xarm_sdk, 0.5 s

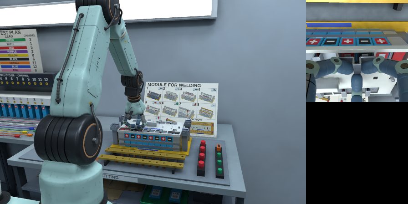R 481 8 116, 24 4 -97, 48 87 15, 12, tips 0 -14 132, 13 7 132, -11 6 132. Base. Camera -449 -319 526, 93 24 -28, 25 -97 -3
arm.set_servo_cartesian([481.5, 8.0, 115.5, 171.1, 10.8, 149.5])
arm.set_gripper_position(71)
arm.move_thumb(0.0, -14.3, 132.2)
arm.move_index(13.5, 7.3, 132.3)
arm.move_middle(-10.7, 6.0, 132.2)
base.move(0.0, 0.0, 0.0)

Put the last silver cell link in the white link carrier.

arm.set_servo_cartesian([481.7, 8.0, 103.5, 171.1, 10.8, 148.6])
arm.set_gripper_position(0)
arm.move_thumb(0.0, -6.7, 127.5)
arm.move_index(5.7, -2.1, 125.3)
arm.move_middle(-9.8, 5.1, 131.4)
base.move(-0.1, 0.0, 0.0)
